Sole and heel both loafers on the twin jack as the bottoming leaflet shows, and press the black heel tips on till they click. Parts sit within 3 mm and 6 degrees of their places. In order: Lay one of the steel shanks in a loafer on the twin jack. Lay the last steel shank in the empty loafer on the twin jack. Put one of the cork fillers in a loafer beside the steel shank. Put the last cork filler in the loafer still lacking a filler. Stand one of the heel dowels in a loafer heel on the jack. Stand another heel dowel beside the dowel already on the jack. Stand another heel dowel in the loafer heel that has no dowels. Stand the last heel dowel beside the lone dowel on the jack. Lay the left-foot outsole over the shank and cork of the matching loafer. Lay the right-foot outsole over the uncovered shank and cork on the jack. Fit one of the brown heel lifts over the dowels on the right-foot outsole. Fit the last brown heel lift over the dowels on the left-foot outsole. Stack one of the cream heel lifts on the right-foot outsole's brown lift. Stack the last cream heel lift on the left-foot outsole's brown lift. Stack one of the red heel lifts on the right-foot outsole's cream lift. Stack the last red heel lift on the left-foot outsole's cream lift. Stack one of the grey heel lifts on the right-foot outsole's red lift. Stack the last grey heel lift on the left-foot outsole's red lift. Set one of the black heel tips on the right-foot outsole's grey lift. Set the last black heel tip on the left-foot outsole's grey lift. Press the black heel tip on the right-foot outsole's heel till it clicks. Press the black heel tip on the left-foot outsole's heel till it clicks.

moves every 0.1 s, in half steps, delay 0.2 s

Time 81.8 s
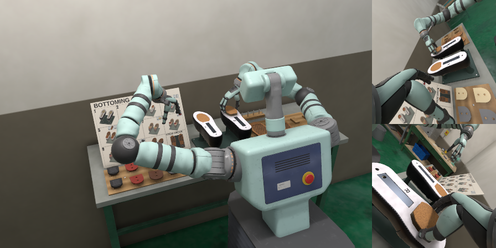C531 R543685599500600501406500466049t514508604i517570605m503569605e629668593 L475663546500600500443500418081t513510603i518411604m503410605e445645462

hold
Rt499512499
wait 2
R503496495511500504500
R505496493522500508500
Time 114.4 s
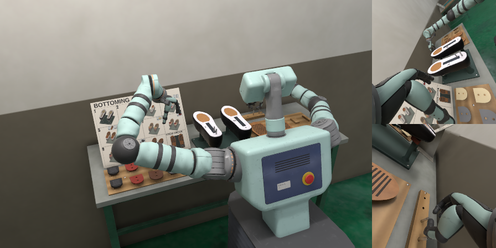C531 R582713651500600500401500512007t515525591i515553592m506537562e644679590 L475663546500600500443500418081t513510603i518411604m503410605e445645462

hold
R499496496
hold
hold
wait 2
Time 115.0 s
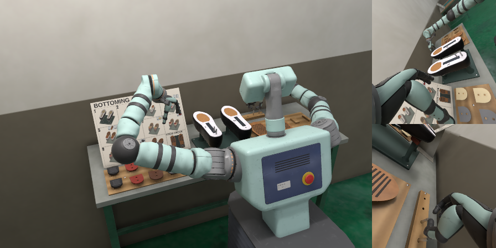C531 R581713651500600500401500512007t515525591i515553592m506537562e644679590 L475663546500600500443500418081t513510603i518411604m503410605e445645462

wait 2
R502512499
R500526500
R502528499
R502520499
R500510497
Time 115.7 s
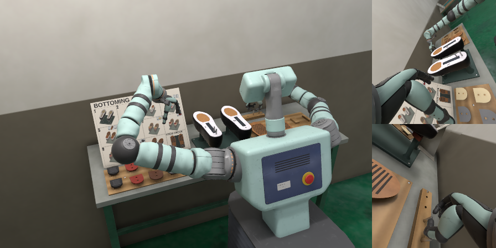C531 R581718651500600500401500512007t515525591i515553592m506537562e644681590 L475663546500600500443500418081t513510603i518411604m503410605e444645462

hold
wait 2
Rt500505500i501495500
hold
Ri501495500
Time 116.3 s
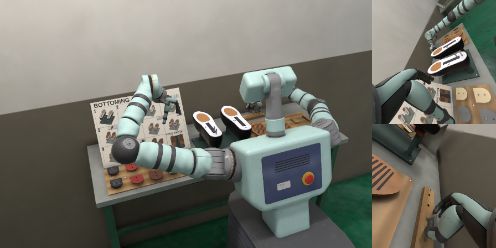C531 R581720651500600500401500512007t515525591i515553592m506537562e644682590 L475663546500600500443500418081t513510603i518411604m503410605e445645462

Rt500503500i500495500
Ri500495500
R503496497t500503500i501495500
Rt500500499i500499499
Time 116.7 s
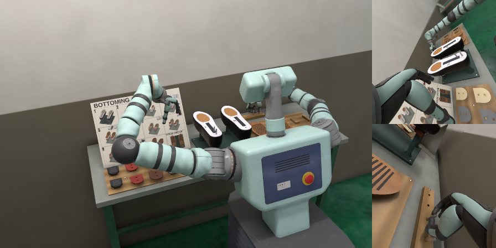C531 R581720651500600500401500512000t515530591i515547592m506537562e644682590 L475663546500600500443500418081t513510603i518411604m503410605e445645462

Rt501502497i501497497m500500498
R500490497m500500497
R500478497t501505498i501496498
R501462494t500504499m500500497
